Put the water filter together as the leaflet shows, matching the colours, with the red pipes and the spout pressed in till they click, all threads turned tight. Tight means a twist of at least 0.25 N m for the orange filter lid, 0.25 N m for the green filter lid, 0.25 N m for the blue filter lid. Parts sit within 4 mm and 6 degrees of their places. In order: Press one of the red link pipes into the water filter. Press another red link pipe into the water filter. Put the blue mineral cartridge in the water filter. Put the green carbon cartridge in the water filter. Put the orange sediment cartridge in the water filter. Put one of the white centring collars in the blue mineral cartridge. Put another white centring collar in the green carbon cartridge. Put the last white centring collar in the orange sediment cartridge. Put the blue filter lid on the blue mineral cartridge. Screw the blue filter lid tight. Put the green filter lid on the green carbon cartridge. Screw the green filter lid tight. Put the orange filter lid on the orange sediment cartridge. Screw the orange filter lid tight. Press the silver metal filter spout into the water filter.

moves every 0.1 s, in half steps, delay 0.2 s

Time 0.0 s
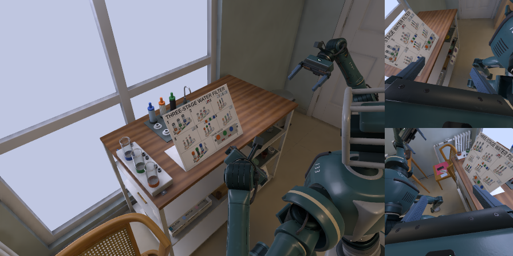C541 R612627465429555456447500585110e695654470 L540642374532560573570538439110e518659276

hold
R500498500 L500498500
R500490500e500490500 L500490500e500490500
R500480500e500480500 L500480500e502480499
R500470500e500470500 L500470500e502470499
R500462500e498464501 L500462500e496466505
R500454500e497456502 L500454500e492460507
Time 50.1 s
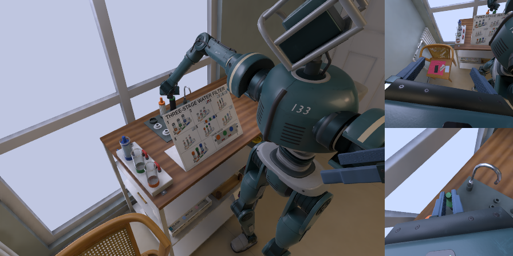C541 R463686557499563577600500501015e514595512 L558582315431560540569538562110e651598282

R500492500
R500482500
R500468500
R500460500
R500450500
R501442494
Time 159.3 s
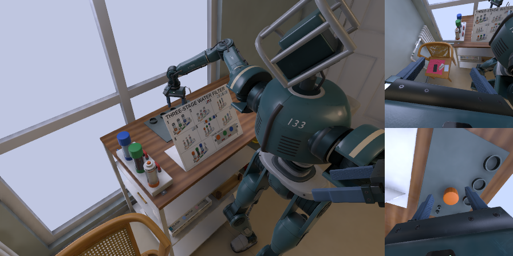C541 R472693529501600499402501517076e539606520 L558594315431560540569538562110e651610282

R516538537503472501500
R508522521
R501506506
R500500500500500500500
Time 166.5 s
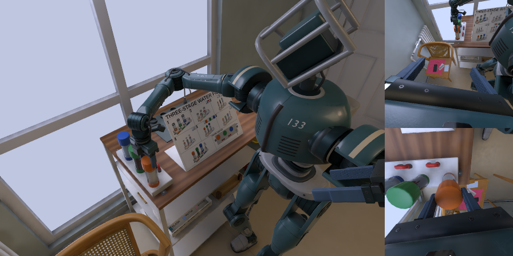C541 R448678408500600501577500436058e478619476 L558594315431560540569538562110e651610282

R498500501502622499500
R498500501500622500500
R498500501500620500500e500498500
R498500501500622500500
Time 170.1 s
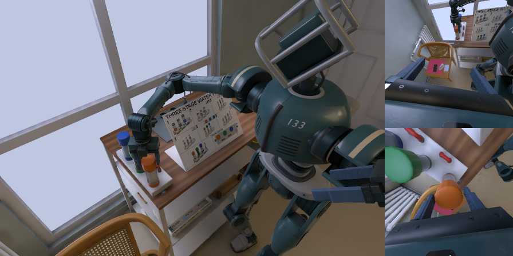C541 R448679408500600501600500504069e479623476 L558594315431560540569538562110e651611282

R502500499500386500500
R500500500500386500500
R500500500500386500500
R500500500500386500500e500494500
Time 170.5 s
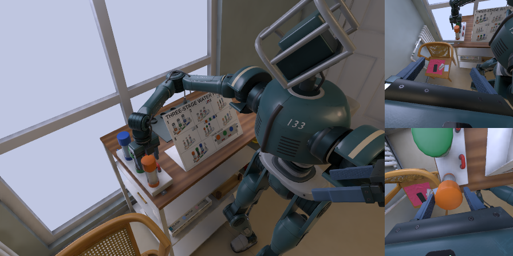C541 R448679408499600500568501574069e479622477 L558594315431560540569538562110e651611281

R500500500500388500500
R500500500498386501500
R500500500498386501500
R500500500500388500500
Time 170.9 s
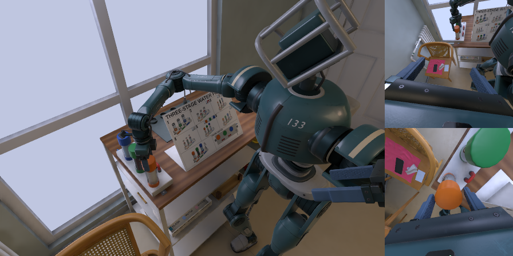C541 R448679408500600499492501600069e479621477 L558594315431560540569538562110e652610282

R501500502500386500500e498494497
R500500500500388500500
R498498501498386501500
R500500500500386500500
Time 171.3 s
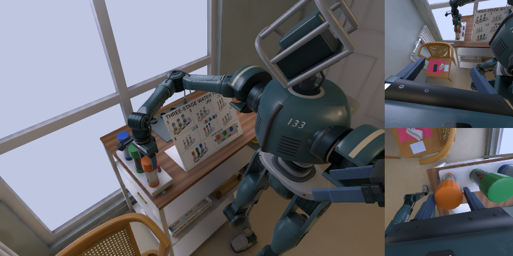C541 R448679408501600499422501563069e479621477 L558594315431560540569538562110e652610282

R500500500500388500500
R500500500500388500500
R500500500500386500500e498494497
R500500500500386500500
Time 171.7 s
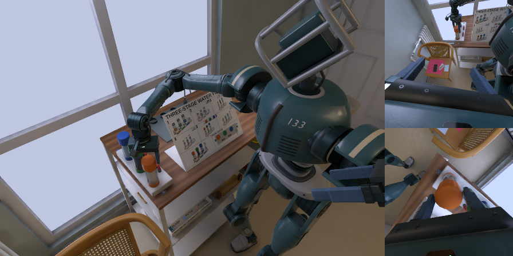C541 R448679408501600499401501486069e479621477 L558594315431560540569538562110e652610282

R499500498498388501500
R500500500498394501485
R500500500500432500500
hold
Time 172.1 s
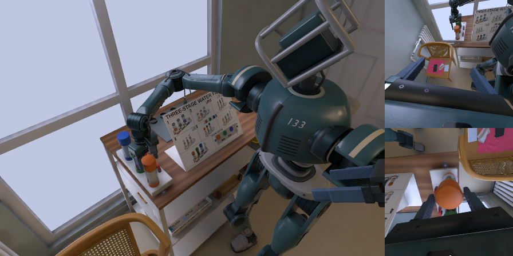C541 R448679408501600500443501418069e479620476 L558594315431560540569538562110e652610282

R500500500500496500500
R500500500502506499500
R501502502502546499500
R501502502500588500500
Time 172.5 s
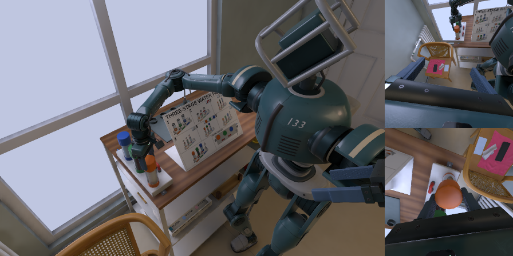C541 R448679408501600500470500405059e479620476 L558594315431560540569538562110e652610282

R501502502500608500500e500498500
R500502500502612499500 Le496502498
R500502500502614499500
R500502500500612500500
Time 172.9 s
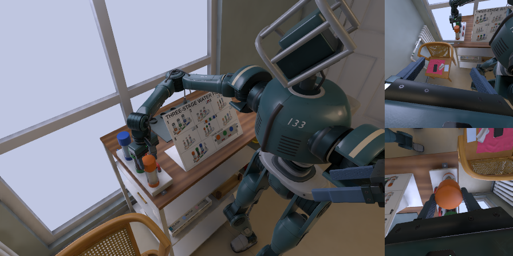C541 R448679408501600500427500432059e479621477 L558594315431560540569538562110e652610282

R500502500500612500500e500500500
R500502500500614500500
R500502500499614498500
R500502500499614498500
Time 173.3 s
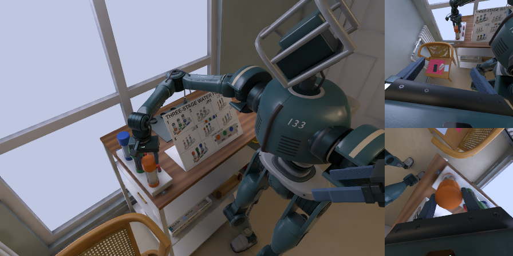C541 R448679408500600499400500507059e479621477 L558594315431560540569538562110e651610282

R498502501499614498500
R498502501499614498500e499498498
R498502501499614498500
R498502501499612498500
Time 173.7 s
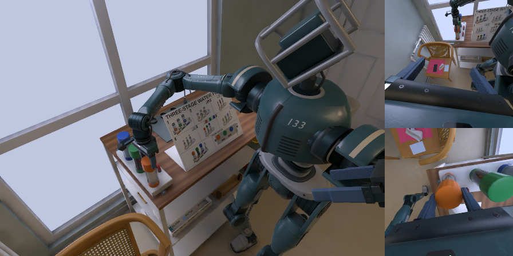C541 R448679408500600499437500578059e479622477 L558594315431560540569538562110e651610282

R498502501499614498500
R498502501499614498500
R498502501500616500500
R498502501500614500500e500500500
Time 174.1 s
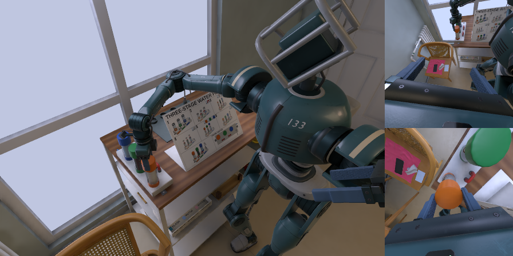C541 R448679408499600500513500599059e479622477 L558594315431560540569538562110e651610282

R498502501500614500500
R498502501500614500500
R497502502500614500500
R498502504500604500500
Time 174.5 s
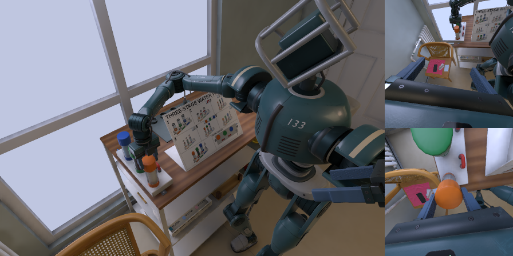C541 R448679407499600501581500558059e479622476 L558594315431560540569538562110e651610282

R499502503500568500500
R499502503500528500500
hold
hold
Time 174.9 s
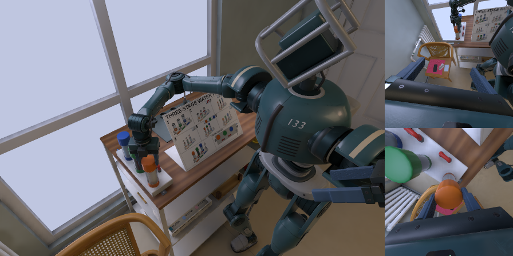C541 R448679407500600501600500493059e479624476 L558594315431560540569538562110e651610282

R499502503500500500510
hold
hold
hold
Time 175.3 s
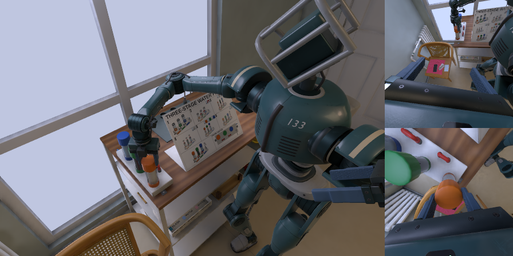C541 R448680408500600501599500490061e479624476 L558594315431560540569538562110e651610282

R499500498500492500500
R500498500500454500500e500488504
R500498500498414501500
R500498500498392501500
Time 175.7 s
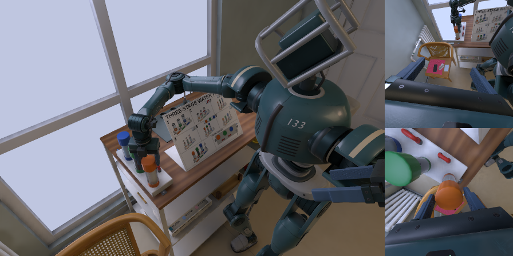C541 R448680408500600501600500492069e479624476 L558594315431560540569538562110e651610282

R502500499500386500500
R502500499500386500500
R500500500500386500500
R500500500500388500500
